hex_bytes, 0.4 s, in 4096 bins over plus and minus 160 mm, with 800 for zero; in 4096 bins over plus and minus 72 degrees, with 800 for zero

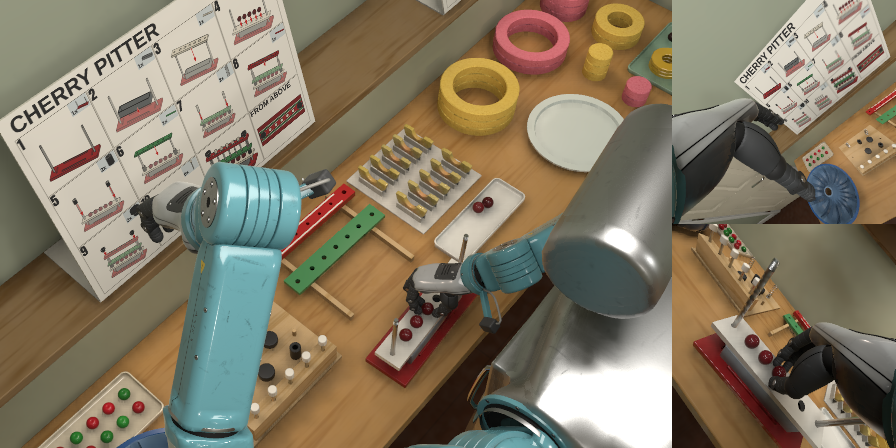R 156 1311 754, -6 100 2, -91 -7 41, 15, tips 15 30 124, 24 60 125, 6 61 125. L -140 766 502, 0 100 0, 76 0 -65, 96, tips 15 12 123, 21 -106 124, 4 -106 125. Base. Camera 1383, 0 82 58, 100 0 0

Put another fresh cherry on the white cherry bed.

800800800800800800DEB7FD7A781980F834811801838814800800800800800800000800800800800800800800800800800800800
